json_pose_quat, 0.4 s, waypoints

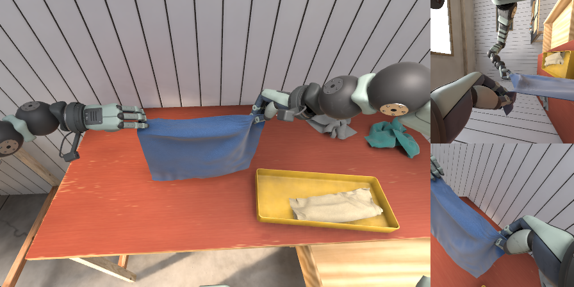R 495 -119 1179, 6 41 -91, 95 25 17, 0, tips 12 38 103, 19 43 106, 3 38 106, -11 38 102. L 495 152 1180, 47 -68 -57, 41 74 -54, 0, tips 14 -33 105, 18 -45 106, 3 -39 105, -11 -39 103. Base. Head -3 50. Camera 133 -3 1530, 64 -3 -77, -5 -100 0
{"right": {"position": [0.495, -0.119, 1.179], "rotation": [0.101, -0.585, -0.783, -0.185], "gripper": 0.000, "thumb": [0.012, 0.038, 0.103], "index": [0.019, 0.043, 0.106], "middle": [0.003, 0.038, 0.106], "ring": [-0.011, 0.038, 0.102]}, "left": {"position": [0.495, 0.152, 1.180], "rotation": [0.312, 0.113, 0.878, -0.346], "gripper": 0.000, "thumb": [0.014, -0.033, 0.105], "index": [0.018, -0.045, 0.106], "middle": [0.003, -0.039, 0.105], "ring": [-0.011, -0.039, 0.103]}, "base": [0.000, 0.000, 0.000], "head": [-0.051, 0.872]}

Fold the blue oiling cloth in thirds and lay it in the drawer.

{"right": {"position": [0.494, -0.119, 1.179], "thumb": [0.019, 0.071, 0.080], "index": [0.014, 0.018, 0.092], "middle": [0.005, 0.026, 0.097]}, "left": {"position": [0.495, 0.153, 1.180], "thumb": [0.020, -0.076, 0.077], "index": [0.015, -0.017, 0.090], "middle": [0.005, -0.028, 0.097], "ring": [-0.011, -0.039, 0.102]}, "base": [-0.119, -0.004, -0.002]}
